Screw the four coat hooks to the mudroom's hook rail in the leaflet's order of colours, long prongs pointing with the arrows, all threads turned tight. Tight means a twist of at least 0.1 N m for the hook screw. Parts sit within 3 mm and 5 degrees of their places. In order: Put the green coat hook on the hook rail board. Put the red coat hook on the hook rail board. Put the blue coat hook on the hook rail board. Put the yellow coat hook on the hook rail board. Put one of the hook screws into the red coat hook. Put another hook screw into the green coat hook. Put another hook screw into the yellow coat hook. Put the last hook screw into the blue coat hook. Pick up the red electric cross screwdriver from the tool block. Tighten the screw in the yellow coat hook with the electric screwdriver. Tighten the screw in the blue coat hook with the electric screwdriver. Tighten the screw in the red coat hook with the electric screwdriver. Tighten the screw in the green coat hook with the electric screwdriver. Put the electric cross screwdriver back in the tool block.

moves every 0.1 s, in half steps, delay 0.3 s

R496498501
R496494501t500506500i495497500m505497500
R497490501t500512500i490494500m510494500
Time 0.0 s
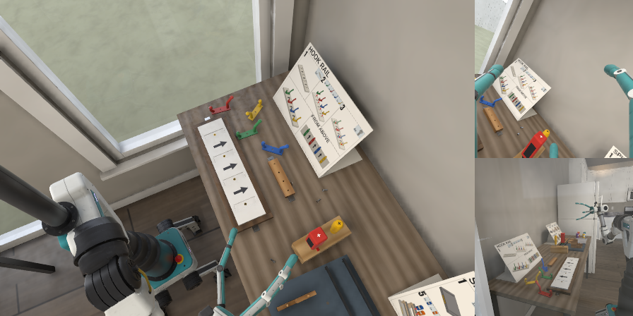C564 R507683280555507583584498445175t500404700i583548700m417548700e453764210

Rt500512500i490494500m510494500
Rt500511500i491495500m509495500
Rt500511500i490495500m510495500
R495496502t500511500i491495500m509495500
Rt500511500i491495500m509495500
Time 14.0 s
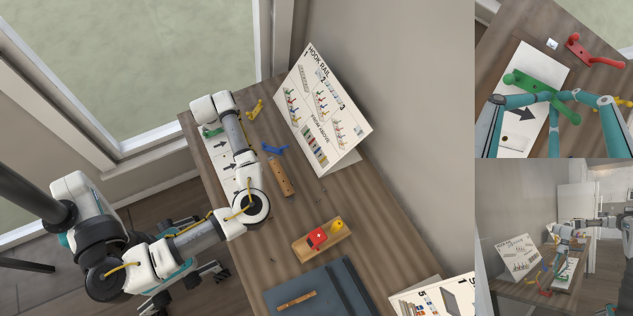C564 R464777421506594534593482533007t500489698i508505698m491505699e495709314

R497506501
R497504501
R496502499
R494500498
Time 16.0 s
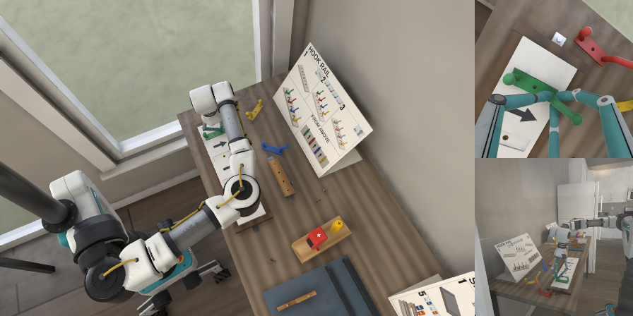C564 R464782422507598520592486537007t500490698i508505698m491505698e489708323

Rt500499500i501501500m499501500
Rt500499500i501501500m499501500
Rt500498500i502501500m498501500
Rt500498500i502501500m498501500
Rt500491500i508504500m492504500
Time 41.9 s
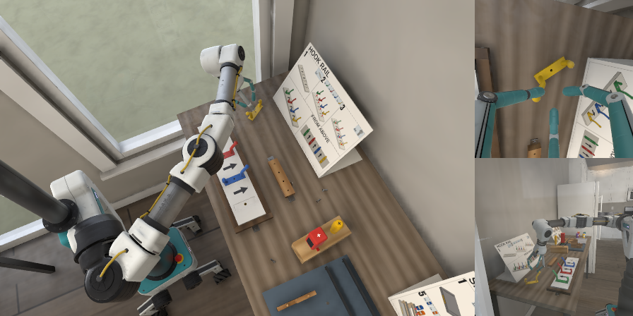C564 R495769440536593501593464494034t500476699i521511699m480512699e463697350

hold
R497514497
R497532497502500501500
R497550497
R498556499
R496560499
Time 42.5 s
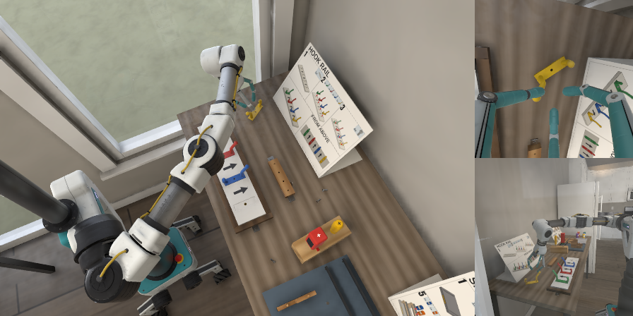C564 R495769440536593501593464494034t500476699i521511699m480512699e464697349

R496558499
R497552497
R498538499
R496522499
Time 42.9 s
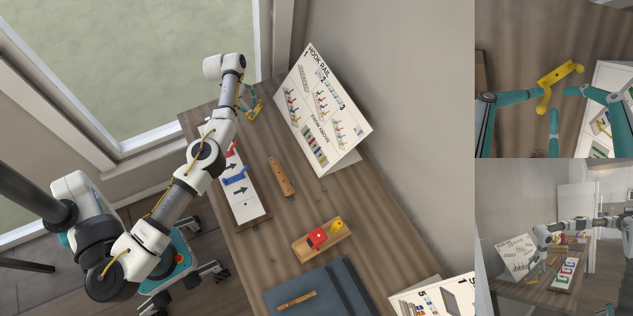C564 R495779440536593502593464494034t500476699i521511699m480512699e464702349

hold
hold
hold
Rt500502500i498500500m502499500
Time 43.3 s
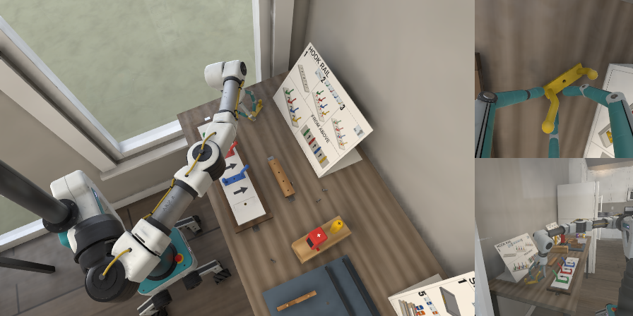C564 R495787440536593502593464494034t500476699i521511699m480512699e464707350

Rt500507500i493497500m506496500
Rt500511500i490495500m510494500
Rt500511500i491494500m509495500
Rt500503499i496498499m504497499
Rt500500501i500500501m501500500
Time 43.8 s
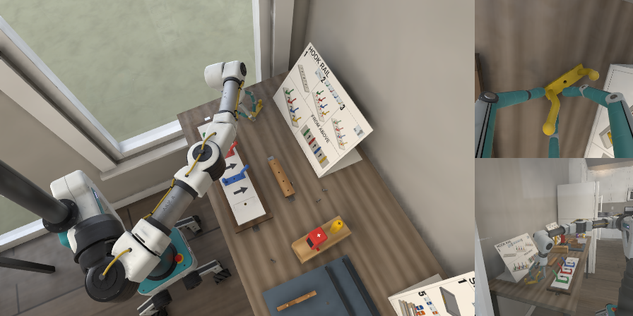C564 R495787440536593502593464494029t500479699i518511699m482510699e464707350

Rt500502499i498498499m503499499
Rt500508498i491494497m509495497
Rt500513496i484491494m515491494
Rt500513495i483491493m516490493
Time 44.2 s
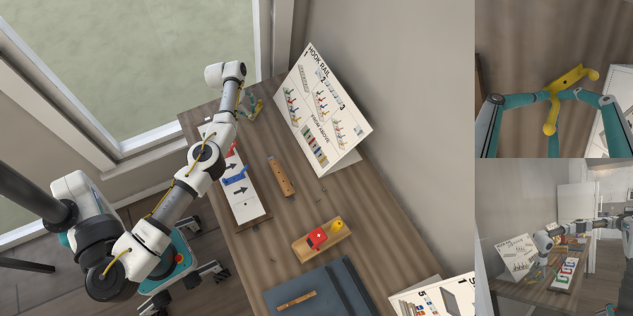C564 R495787440536593502593464494012t500487699i511506699m490506699e464707350

R499494497t500512496
R499478497
R498460499t500511496
R498446499
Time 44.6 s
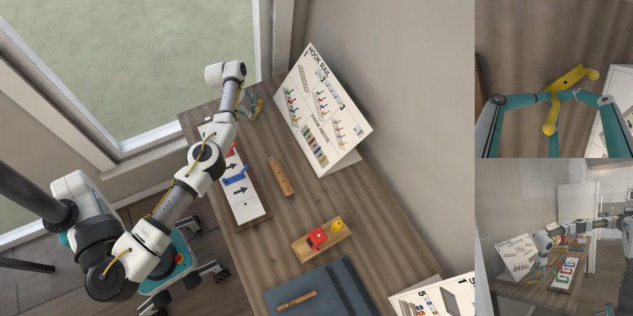C564 R495787440536593502593464494008t500490698i509505699m492505699e464707350

R496442499
R496440499
R496444499
R499460497
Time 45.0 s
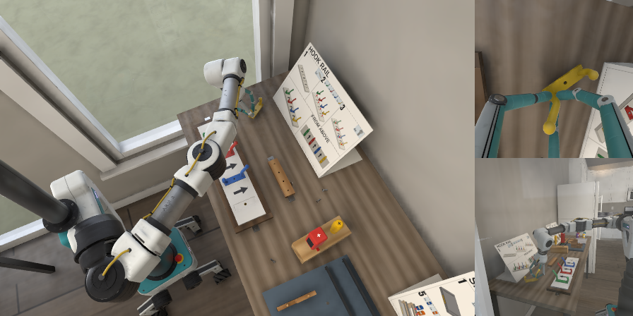C564 R495781440536593502593464494007t500490698i509505699m492505699e464702349

hold
hold
hold
hold
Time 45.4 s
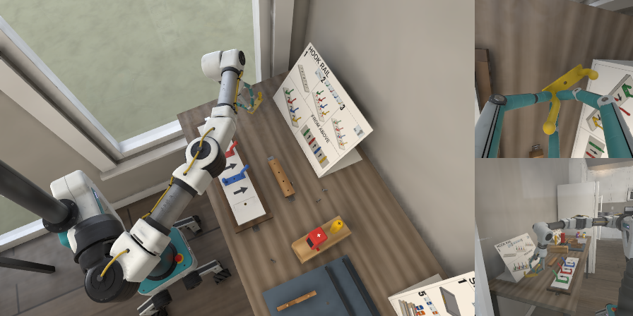C564 R495773440536593502593464494007t500490698i509505699m492505699e465699349

R496468499
R498440495502504501500
R497414478509522505500
R500410458517542511500
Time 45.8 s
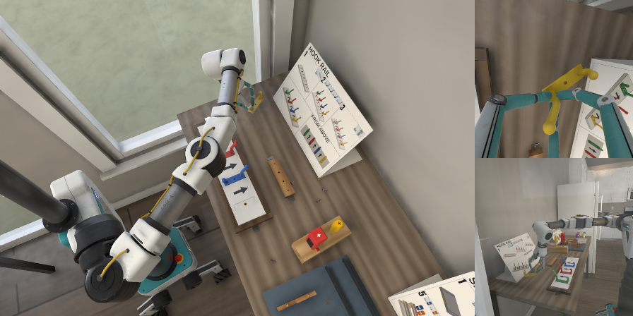C564 R495772440536593502593464494007t500490698i509505699m492505699e465699349

R502430441525558513500m516491493
R503456431526568516500
R501478426526574518500
R503488427525576520500
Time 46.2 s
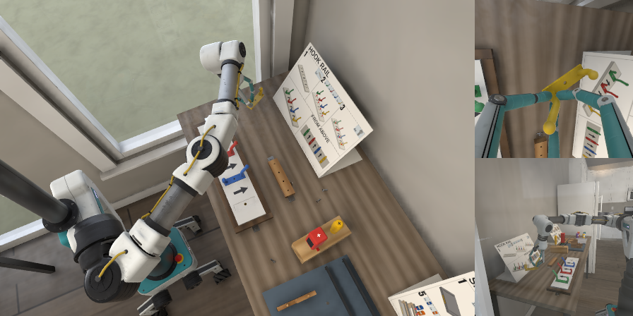C564 R495760437534594502593467481007t500490698i509505699m492505698e468692345

R500492428525576520500
R500492428522576521500
R500492428520576520500
R500492428518578521500
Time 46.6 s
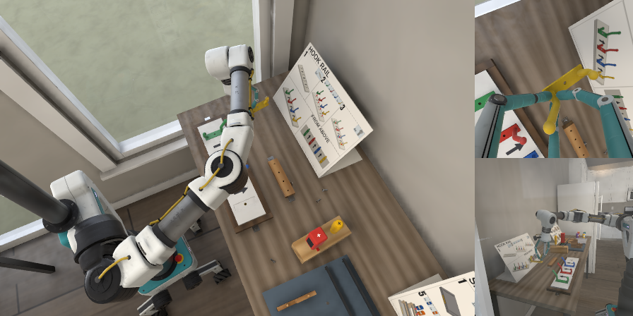C564 R495755425526596506578483439007t500490698i509505699m492505698e482689331

R502494429515578522500
R502494430515578524500
R502492430513578524500
R500492428511578523500
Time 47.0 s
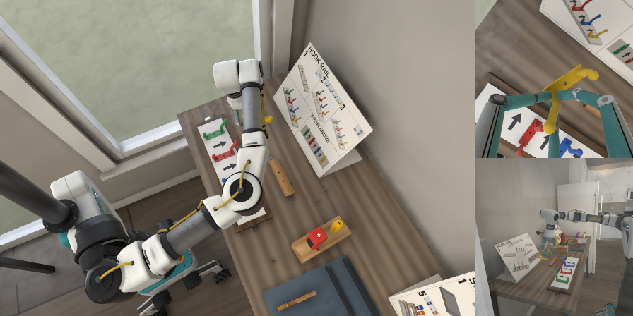C564 R495754412517598509542501409007t500490698i509506699m492505698e492691317

R500492428508578524500
R500494428508578526500
R502492430506578525500
R502492430504578525500t500510497i483491493
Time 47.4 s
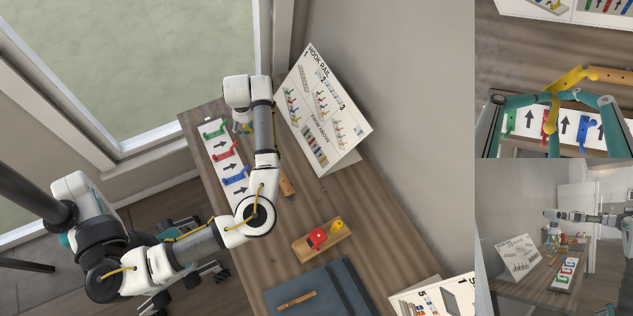C564 R496753400508599512495513401007t500490698i509506699m492505698e499694303

R502494430501578526500
R500494430501576528500
R502492430500576530500
R500492430498576529500
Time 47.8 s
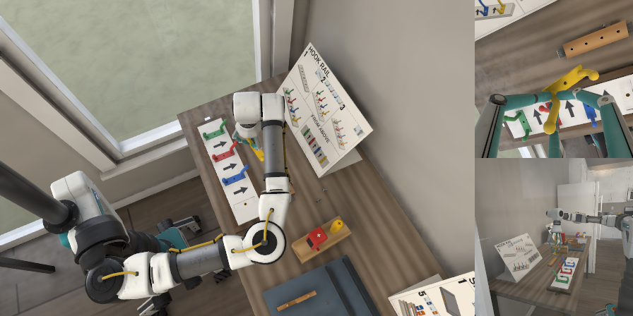C564 R496752387499599515447513416007t500490698i509506699m492505698e503698289

R502492430496576530500
R502494429494576530500
R502494429491576531500
R500494428489576532500
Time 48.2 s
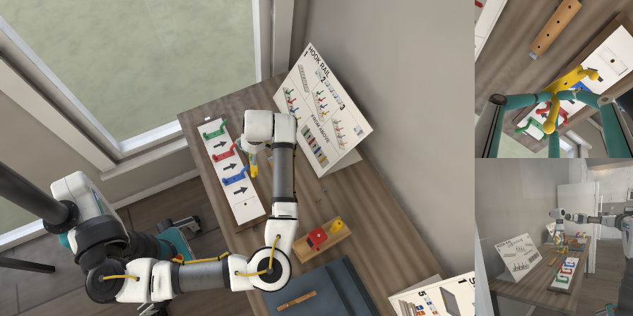C564 R496751374490598519413501450007t500490699i509505699m492505698e505701274

R500492430489574532500
R502496430486574533500
R502510430484572533500
R500528434484570533500
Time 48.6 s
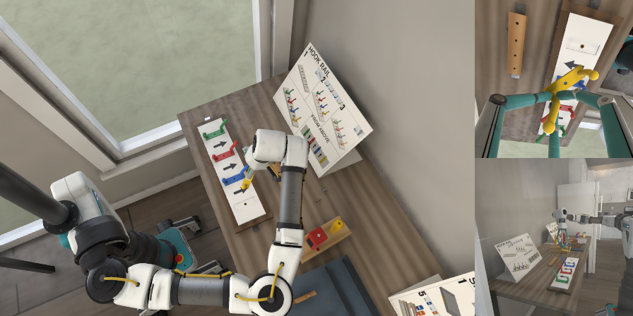C564 R496751362481596522402482495007t500490699i509505699m492505698e505704260

R500550447487554525500
R498568463489538517500
R499574480494520511500i483492492m517492493
R496574492496510505500
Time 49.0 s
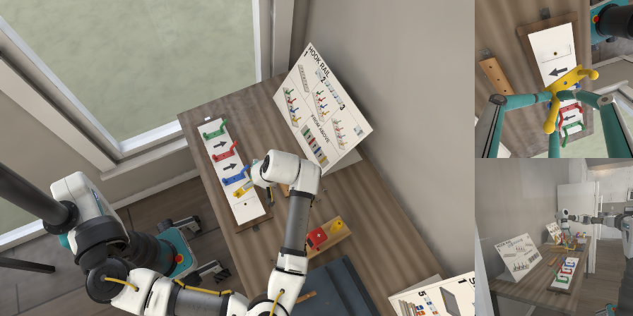C564 R496752349473593524415465540007t500490699i509505699m492505698e502706247

R497568497
R496564499
R498554499500500500500
R497542501
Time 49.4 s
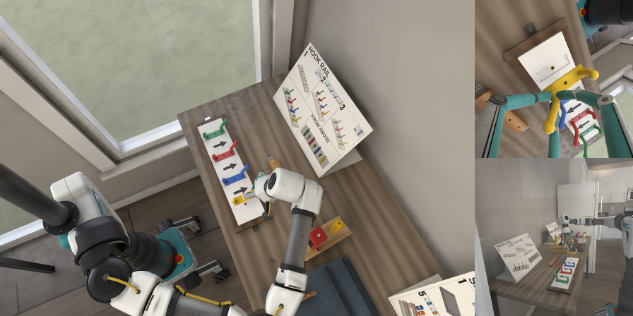C564 R496765344469592525427460555007t500490699i509505699m492505698e500712240

R497522501
hold
hold
hold
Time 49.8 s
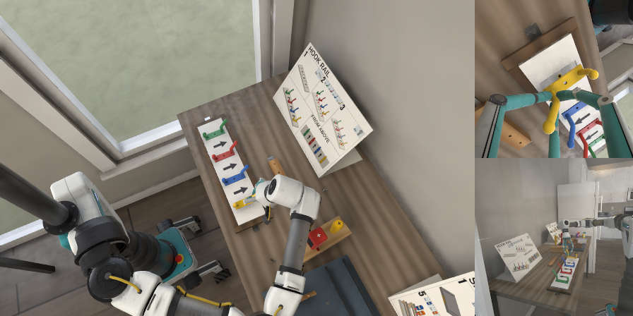C564 R496775344469592525427460556007t500490699i509505699m492505698e499716240

hold
hold
hold
R497496503
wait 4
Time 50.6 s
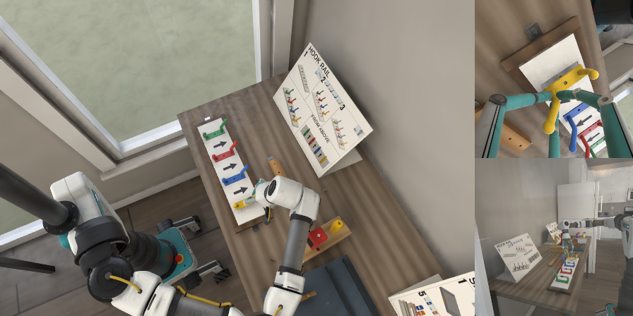C564 R496777344469592525427460556007t500490699i509505699m492505698e499717240

R496502501
R495506502499502497500
R494510504
R496510505499502497500
R497510503
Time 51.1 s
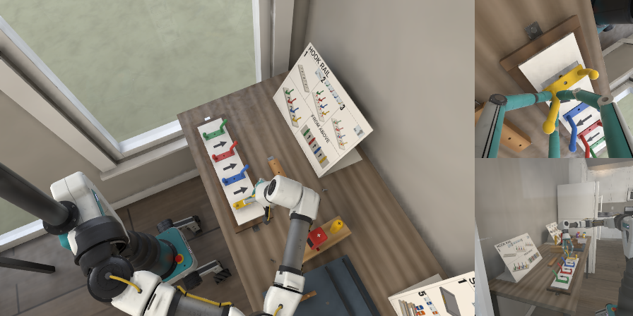C564 R496777345469592525427460556007t500490699i509505699m492505698e499717240

R497508501
R497506501
R496504501i482493493m516491493
hold
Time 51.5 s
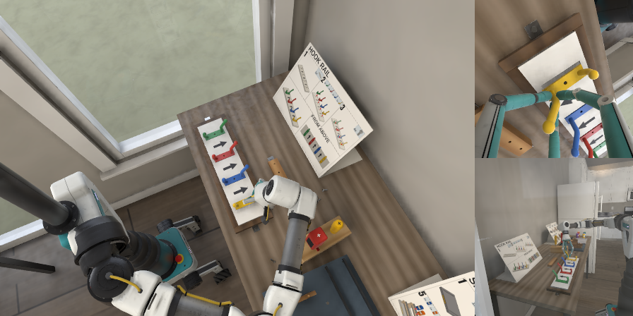C564 R496779345470592525427462557007t500490699i509505699m492505698e499717240

R492500499
R492500497497500503500
R494502498496500505500
R498502499495500507500
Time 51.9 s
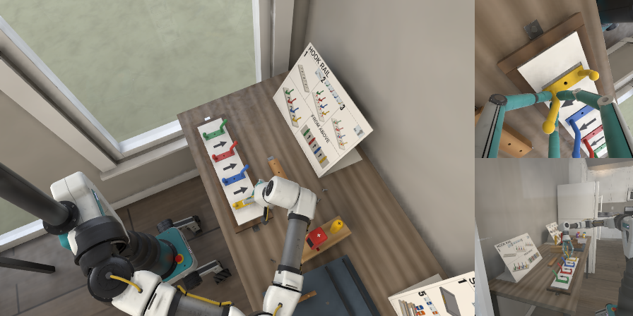C564 R495780345470592525427461557007t500490699i509506699m492505698e499718240

R498502499497498508500
R499500497495498507500
R499500496495500502500i484492493
R497500501488500498500
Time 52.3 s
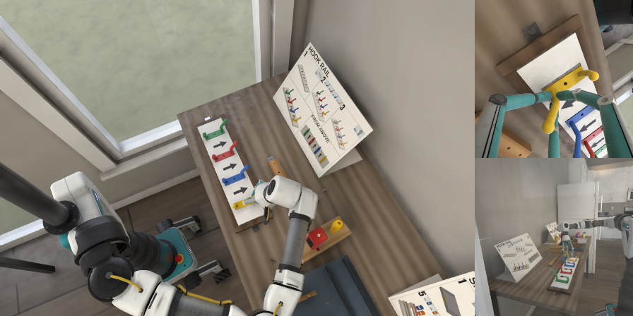C564 R495781345468592523428460558007t500490699i508506699m492505698e499718241

R496498505484500492500
R496500511480500491500
R495500513482500491500
R498500512487500493500
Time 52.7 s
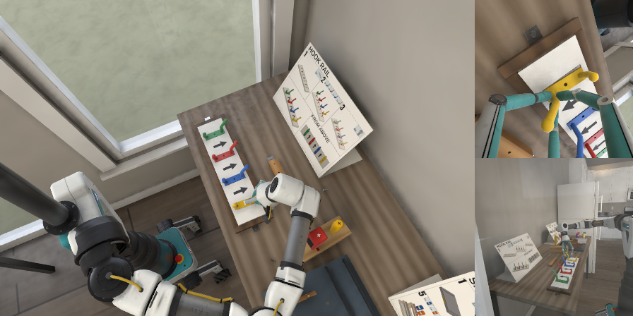C564 R495781344467592519429462559007t500490699i508506699m492505698e500718243

hold
R499500504
Ri482492493m515492494
hold
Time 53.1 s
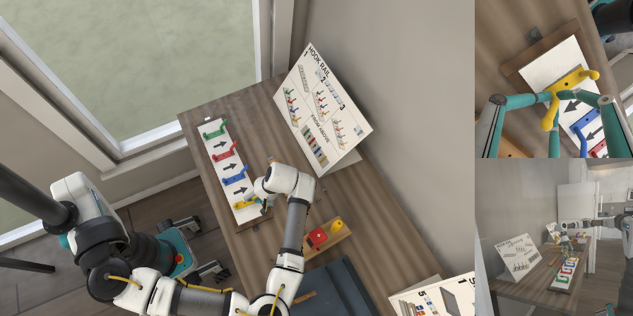C564 R495782345471595510427471562007t500490699i510505699m493505698e502716250

hold
R499494502
R499488502
R497482501503498499500
R496478499507496498500
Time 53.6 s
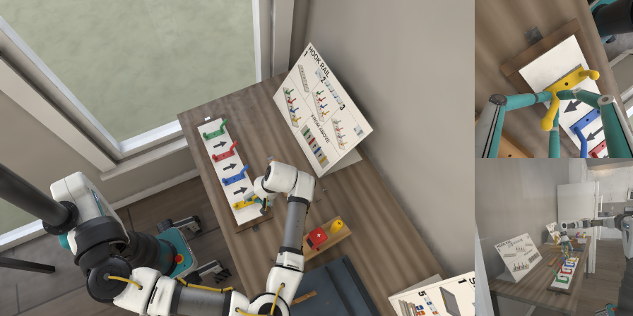C564 R495782345471595509427472562007t500490699i510505699m493505698e502716251

R495476496510494495500
R498478495510494495500
R498484495508496496500
hold
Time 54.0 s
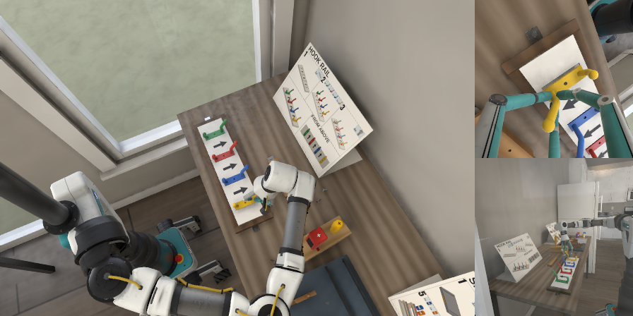C564 R496779345472595511426471561007t500490699i509506699m493505698e502715250

hold
hold
R500504500503502503500
R500512500508504507500
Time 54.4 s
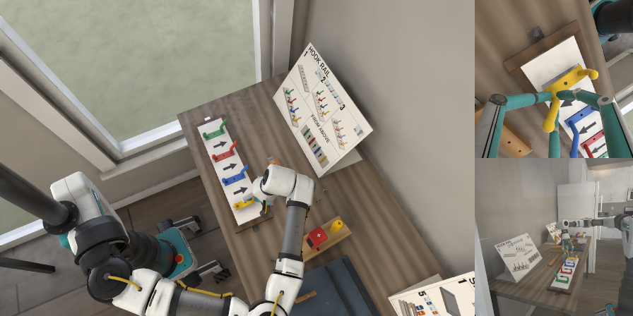C564 R496777345473595515424470558007t500490699i509506699m493505698e502715246

R501514498
R498512499
R497506501
R496504501
R494502500
